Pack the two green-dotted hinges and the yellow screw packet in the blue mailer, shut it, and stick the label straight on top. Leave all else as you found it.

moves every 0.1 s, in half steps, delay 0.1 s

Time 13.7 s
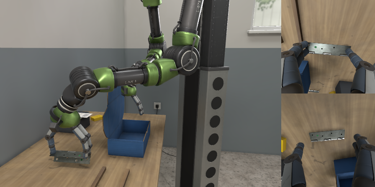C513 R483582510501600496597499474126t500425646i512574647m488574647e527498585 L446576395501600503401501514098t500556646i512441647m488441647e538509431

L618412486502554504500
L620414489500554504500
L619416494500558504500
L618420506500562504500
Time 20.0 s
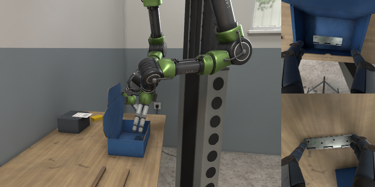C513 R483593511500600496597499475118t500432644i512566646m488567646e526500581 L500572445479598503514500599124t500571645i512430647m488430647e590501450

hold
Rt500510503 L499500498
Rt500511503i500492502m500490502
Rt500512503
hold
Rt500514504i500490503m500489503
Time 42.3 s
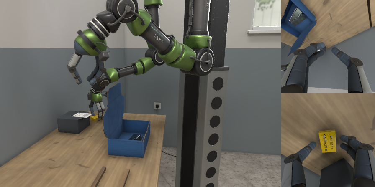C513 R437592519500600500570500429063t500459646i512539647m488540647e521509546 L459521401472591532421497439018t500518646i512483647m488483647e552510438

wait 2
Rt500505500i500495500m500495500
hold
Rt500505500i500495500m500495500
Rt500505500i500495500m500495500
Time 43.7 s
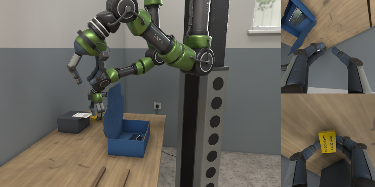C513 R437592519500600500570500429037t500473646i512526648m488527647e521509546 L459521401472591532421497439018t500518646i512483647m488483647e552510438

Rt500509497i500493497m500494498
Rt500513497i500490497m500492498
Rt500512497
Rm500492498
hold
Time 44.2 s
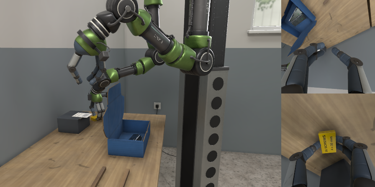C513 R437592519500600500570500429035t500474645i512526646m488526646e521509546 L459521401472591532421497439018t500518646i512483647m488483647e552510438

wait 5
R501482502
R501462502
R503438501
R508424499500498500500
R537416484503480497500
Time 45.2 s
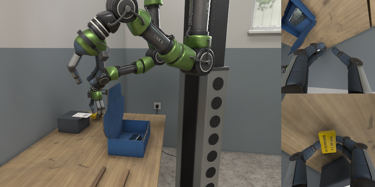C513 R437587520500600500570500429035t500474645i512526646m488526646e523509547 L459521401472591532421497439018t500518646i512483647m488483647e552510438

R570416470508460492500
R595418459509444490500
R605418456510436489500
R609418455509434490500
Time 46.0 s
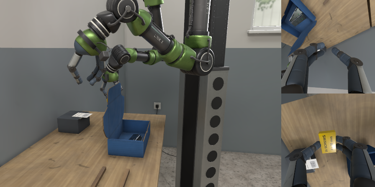C513 R464560508505599511598497478035t500474645i512526646m488526646e531505566 L459521401472591532421497439018t500518646i512483647m488483647e552510438

R612436447509422490500
R611448443508420492500
R604462438507418495500
R592482425506418498500
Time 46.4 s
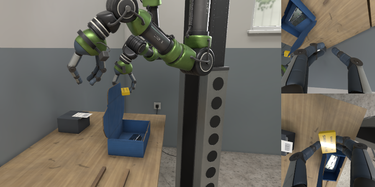C513 R484548498503598519595492529035t500474645i512526646m488526646e518503575 L459521401472591532421497439018t500518646i512483647m488483647e552510438

R580502413504418498500
R563524399502420504500
R547542386501424506500
R533558379498428510500
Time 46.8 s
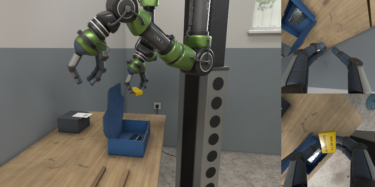C513 R495547486494598521576491565035t500474645i512526646m488526646e511505570 L459521401472591532421497439018t500518646i512483647m488483647e552510438

R522568375497434512500
R514576376496438515500
R509580380496442515500
R506582382496444517500
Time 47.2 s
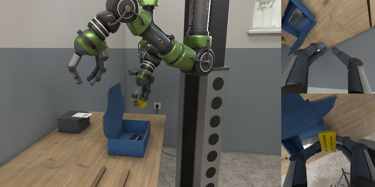C513 R499558465480597516545495589035t500474645i512526646m488526646e510508558 L459521401472591532421497439018t500518646i512483647m488483647e552510438

R504578389496448517500
R503556420497462512500
R503530457
R503510486496492502500
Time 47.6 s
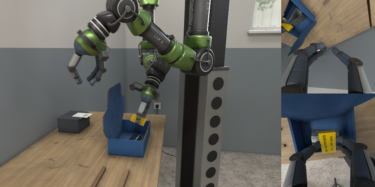C513 R499570447467594507518498598035t500474645i512526646m488526646e511510546 L459521401472591532421497439018t500518646i512483647m488483647e552510438

hold
hold
hold
hold
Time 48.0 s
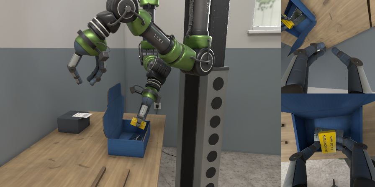C513 R500572445466594505514500599035t500474645i512526646m488526646e511510545 L459521401472590532421497439018t500518646i512483647m488483647e552510438

R488534503
R476566506
R473576507
R478562505
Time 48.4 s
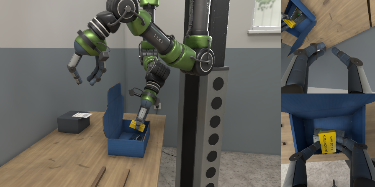C513 R498576445466594505514500599035t500474645i512526646m488526646e511510545 L459521401472590532421497439018t500518646i512483647m488483647e552510438

R485546505
R488538503
R493526503
hold
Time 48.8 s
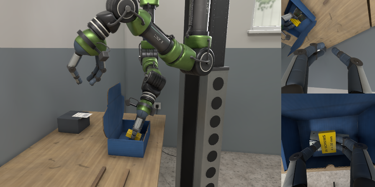C513 R494586446466594505514500599035t500474645i512526646m488526646e512510544 L459521401472591532421497439018t500518646i512483647m488483647e552510438

hold
hold
Rt500508498i500493498m500494498
Rt500503500i500498500m500498500
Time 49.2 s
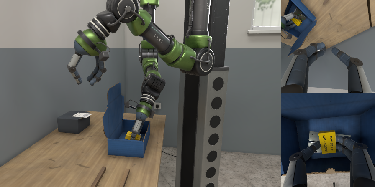C513 R494587446466594505514500599035t500474645i512526646m488526646e512510543 L459521401472590532421497439018t500518646i512483647m488483647e552510438

Rt500499500i500501500m500501500
Rt500498500i500502500m500502500
Rt500497500i500503500m500503500
Rt500496500i500504500m500504500
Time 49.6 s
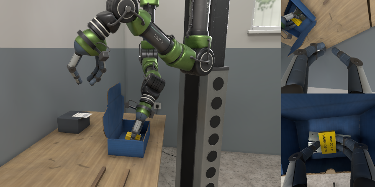C513 R494588446466594505514500599039t500471646i512527647m488528646e512510543 L459521401472590532421497439018t500518646i512483647m488483647e552510438

Rt500492500i500508500m500508500
hold
hold
hold
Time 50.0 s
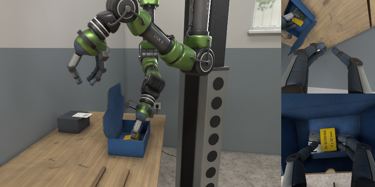C513 R494588446466594505514500599053t500464646i512534647m488534646e512510543 L459521401472590532421497439018t500518646i512483647m488483647e552510438

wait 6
R503496501
R507484501
R513466501
R526430500
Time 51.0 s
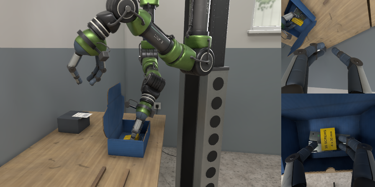C513 R494586446466594505514500599055t500463645i512535647m488536646e512510543 L459521401472590532421497439018t500518646i512483647m488483647e552510438

R536404497
R532418497
hold
R507484501
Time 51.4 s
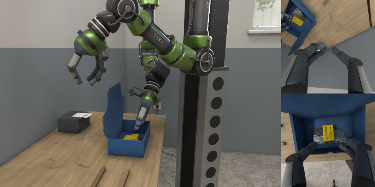C513 R499573445466594504514500599055t500463645i512535647m488536646e511510545 L459521401472590532421497439018t500518646i512483647m488483647e552510438

hold
R501498502
hold
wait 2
R502500504
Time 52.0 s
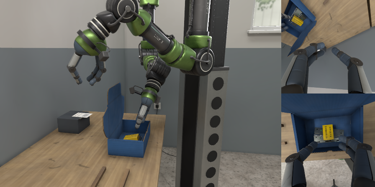C513 R499572445466594505514500599055t500463645i512535647m488536646e511510545 L459521401472590532421497439018t500518646i512483647m488483647e552510438

hold
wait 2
R492456517492510492500t500508500i500492500m500492500 L493498534
R481412532484520483500t500512500i500488500m500488500 L480500565
R474380546478528475500t500512500i500488500m500488500 L473498593
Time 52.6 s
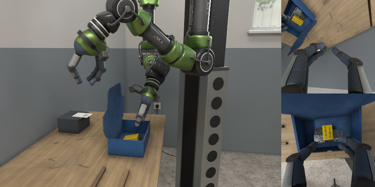C513 R498569446468595504517502599048t500467646i512532647m488532646e511510546 L458521403472590532421497439018t500518646i512483647m488483647e553510438

R473370553475528474500t500512500i500488500m500489500 L472498595500500500500
R471370554475530474500t500503499i500498499m500499500 L481498572
R471370554475530474500t500511496i500491497m500492498
R467372554477532473500t500503500i500496500m500496500
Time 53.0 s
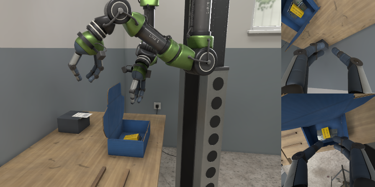C513 R494548455484598494534512593026t500478645i512521646m488522646e512508558 L454521417472591532421497439018t500518646i512483647m488483647e555510439

R459378557477536473500t500502501i500497501
R441398565479542472500t500499501i500501501m500500501
R423422573481550471500t500510497i500493498m500492498
R406454580484556472500t500500501i500499500m500499500
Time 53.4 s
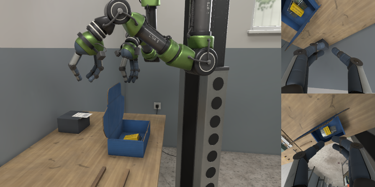C513 R486528464498598482556516582019t500482645i512517646m488518646e517506566 L454521418472591532421497439018t500518646i512483647m488483647e555510439

R396482582486560473500t500503499i500496499m500497499
R390506583488560477500t500495502i500503501m500502501
R387520582487562480500
R386528580486562482500m500502501
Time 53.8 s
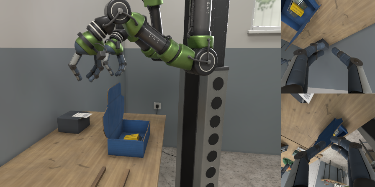C513 R469525477506596473582511557014t500484645i512515646m488516646e530505565 L454521418472591532421497439018t500518646i512483647m488483647e555510439

R388534579484562483500
R388538579483562486500
R396538576481558486500
R424528555488542492500
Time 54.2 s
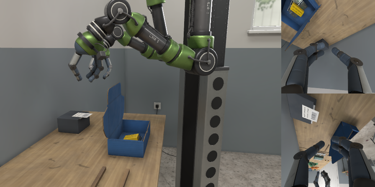C513 R450530490504592461597505523018t500482646i512517646m488517646e537505556 L454521418472591532421497439018t500518646i512483647m488483647e555510439

R461516530494522496500
R487506510
hold
hold
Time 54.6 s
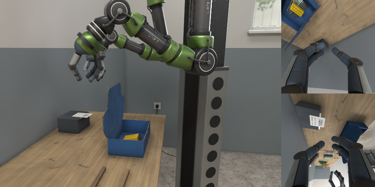C513 R442533495502590457599503510018t500482646i512517646m488517646e537506550 L454521418472591532421497439018t500518646i512483647m488483647e555510439

hold
hold
hold
R502500499
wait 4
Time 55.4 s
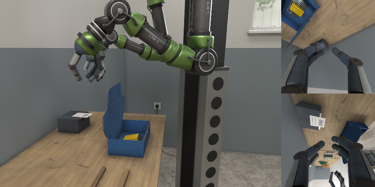C513 R442533495501590457599503510018t500482646i512517646m488517646e537506551 L454521418472591532421497439018t500518646i512483647m488483647e555510439

B497505494
B493515485
B488526474
B484535464
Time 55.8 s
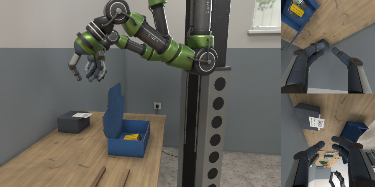C513 R444534497500590457600503507018t500482646i512517646m488517646e540506549 L454521419473591532419497441018t500518646i512483647m488483647e556510437

L511498491 B481544455
B478552448
B476557442
B474559439
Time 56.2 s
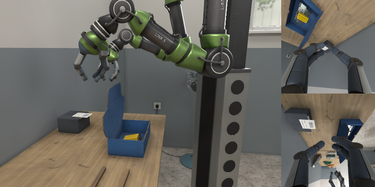C513 R462533495494590457600503493018t500482646i512517646m488517646e561506536 L460521417478591536412497453018t500518646i512483647m488483647e563510423

B474560437
R500500500 B475560438
B476558440
B478553445
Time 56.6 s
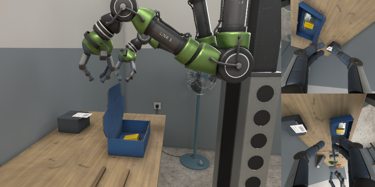C513 R482533491486590459597503474018t500482646i512517646m488517646e587506512 L466521414485591540405497471018t500518646i512483647m488483647e567510401

B480547452
B483539460
B486529469
B491519480
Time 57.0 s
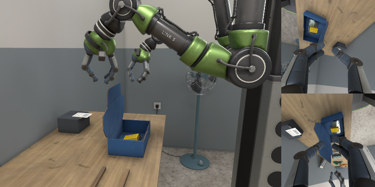C513 R496533484480590462592504461018t500482646i512517646m488517646e604506490 L470521410490590542401497484018t500518646i512483647m488483647e568510384

B496509491
hold
hold
hold
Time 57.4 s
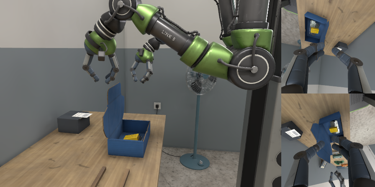C513 R498533483480590462591503459018t500482646i512517646m488517646e608506484 L470521411491590542401497486018t500518646i512483647m488483647e568510379

hold
hold
R463514501 L506530493
R423534509501500502500 L507564495
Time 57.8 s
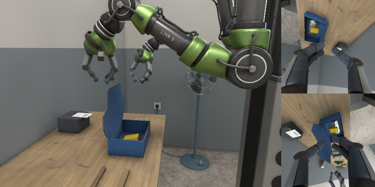C513 R498534484480590462591503459018t500482646i512517646m488517646e608506485 L470521411491591542401497486018t500518646i512483647m488483647e568510379

R401560513500500500500 L506590498
R407572512 L504598498
R440558507 L500598500
R471530504500500500500 L500592500
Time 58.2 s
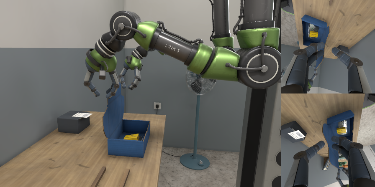C513 R483543485480590462591503459018t500482646i512517646m488517646e595509487 L470536410492591542401497486018t500518646i512483647m488483647e574510378

R496508500 L502564499
hold
hold
hold
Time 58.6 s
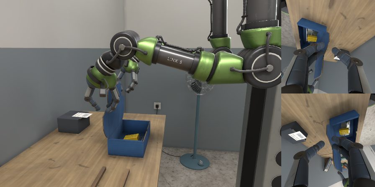C513 R481546486480590462591503459018t500482646i512517646m488517646e592509487 L470546410491590542401497486018t500518646i512483647m488483647e577509378

hold
hold
hold
L503498501
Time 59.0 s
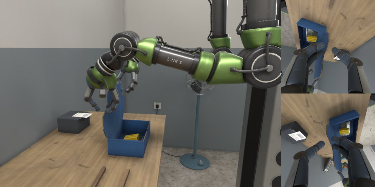C513 R480546486480590462591503459018t500482646i512517646m488517646e592509487 L470546410491591542401497486018t500518646i512483647m488483647e577509378

R504498500 L503496501
R503498501
hold
hold
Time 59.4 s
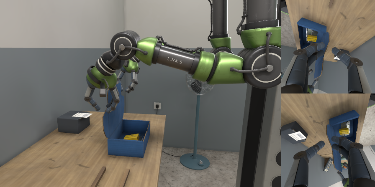C513 R481546486480590462591503459018t500482646i512517646m488517646e592509487 L470546411491591542401497486018t500518646i512483647m488483647e577509378

hold
hold
hold
R501518487 L503518516502500499500
R496536476 L503536532
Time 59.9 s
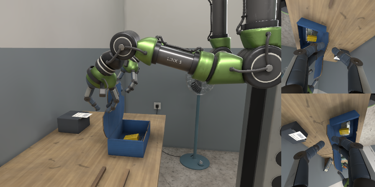C513 R481546486480590462591503459018t500482646i512517646m488517646e592509487 L470546411491591542401497486018t500518646i512483647m488483647e577509378

R496550476 L503550532
R498550486499504498500 L503550518501496497500
R502542495497518493500 L505542507501482493500
R506532498492538486500 L507532501504462485500
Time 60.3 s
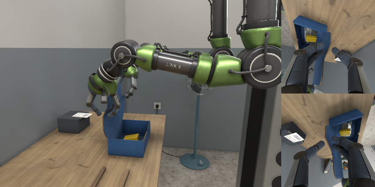C513 R480553483481590462591502459018t500482646i512517646m488517646e592509488 L470553415492590542401498486018t500518646i512483647m488483647e576509377

R508518499489558479500 L509518500507442475500
R510508498484574474500 L510508498509426470500
R514500496483584475500 L513500499511416469500
R517498495480590478500 L518500501512410473500
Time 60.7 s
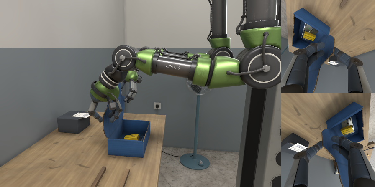C513 R481557482480590462576490435018t500482646i512517646m488517646e592509488 L471557415491590543409511459018t500518646i512483647m488483647e576509377

R522498490479592481500 L524498505516408476500
R525500487477592486500 L529498507517408479500
R527500482474592490500m500499500 L531500511521408482500
R527500477471592493500 L532500514524408485500t500498499m500501499
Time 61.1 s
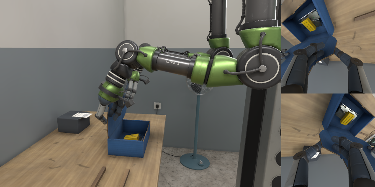C513 R484557481471588464532473409019t500481646i512517646m488518647e592509489 L474557416482588544444527422020t500519646i512483647m488482647e575509376

R527500471468590496500t500501499 L532502519529410487500m500502499
R528502468465588500500m500497499 L534502522535412491500
R530508463462584512500t500502499 L540506526542416501500m500503499
R535514461460578524500 L545512528547422512500t500498500
